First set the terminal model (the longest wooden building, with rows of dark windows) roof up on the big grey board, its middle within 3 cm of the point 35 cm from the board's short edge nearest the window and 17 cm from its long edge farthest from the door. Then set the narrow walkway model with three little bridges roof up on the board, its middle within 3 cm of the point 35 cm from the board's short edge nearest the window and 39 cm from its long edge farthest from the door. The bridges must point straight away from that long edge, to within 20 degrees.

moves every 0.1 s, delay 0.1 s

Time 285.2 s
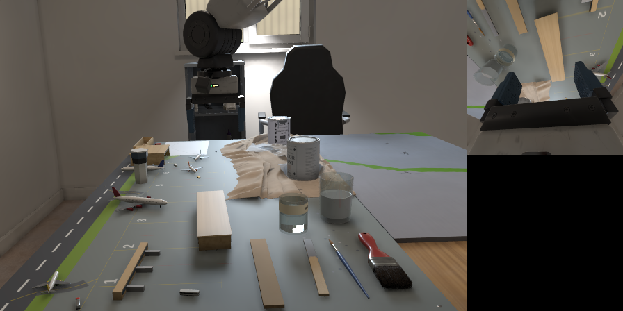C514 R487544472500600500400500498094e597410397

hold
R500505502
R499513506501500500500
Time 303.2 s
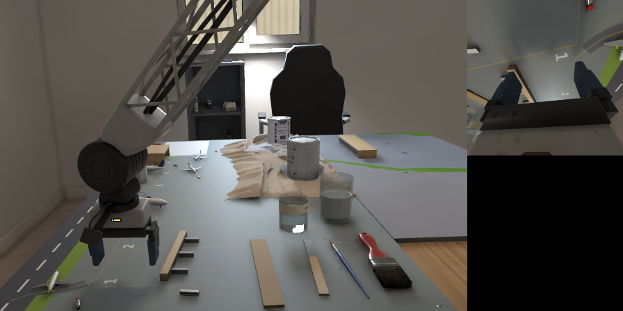C514 R445596428500600509400500503094e553439388

R516501512500501500460
R525504520500502500460
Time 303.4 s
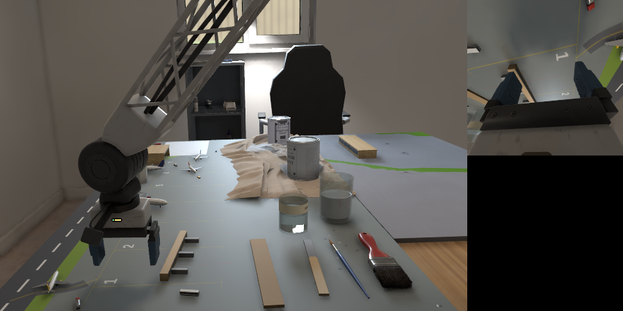C514 R446596428500600509400500503094e554438389

R529508523500502500460
R522515517
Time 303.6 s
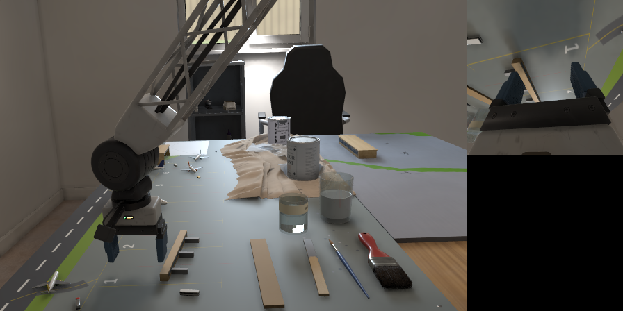C514 R451597432500600509400500505076e556437391

R510519508
R503518502
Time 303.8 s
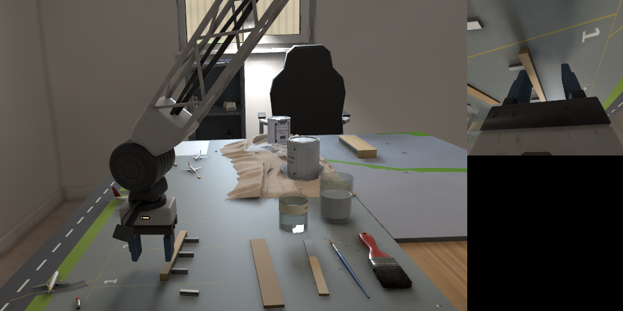C514 R456600436500600509400499506050e558437393

R501513501
R501513501
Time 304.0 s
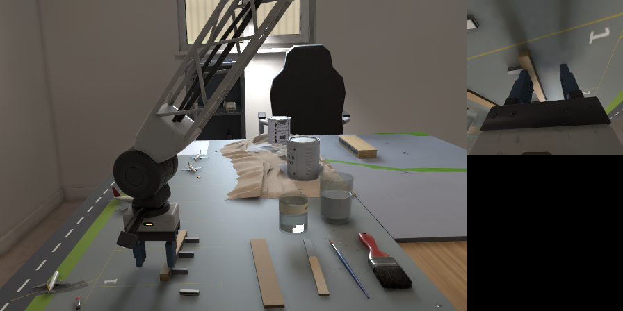C514 R457602437500600509400500506050e557438394

R501513501
hold
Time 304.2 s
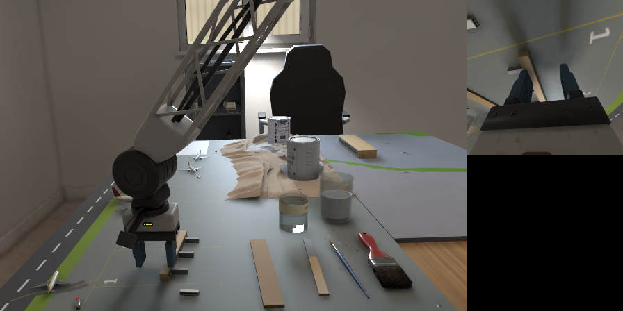C514 R457602437501600508400501506050e556439394

hold
R501504501
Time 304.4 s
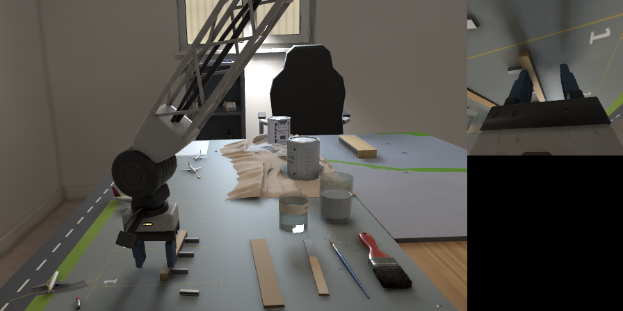C514 R457603437502600508400501506050e556439394

R503496502
R512490510
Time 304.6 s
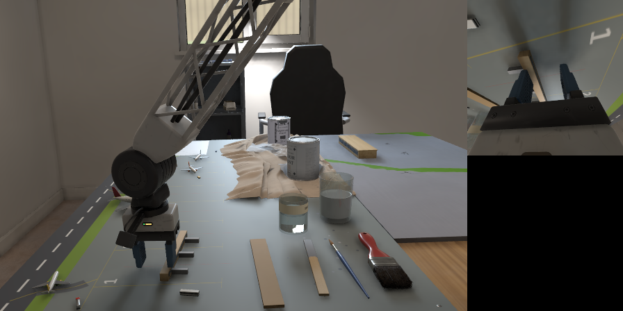C514 R457602437502600508400501506050e557438394

R519488517501501501500
R517500514
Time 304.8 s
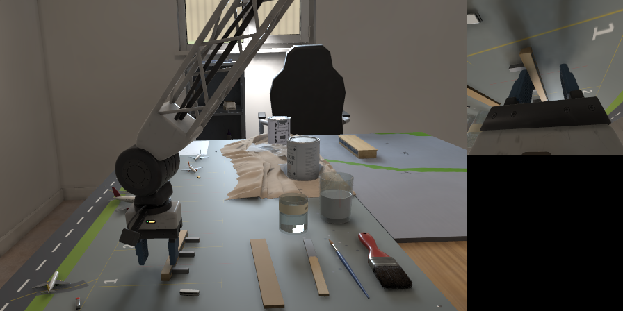C514 R459601438501600509400500506050e558437394

R509514506
R503517502
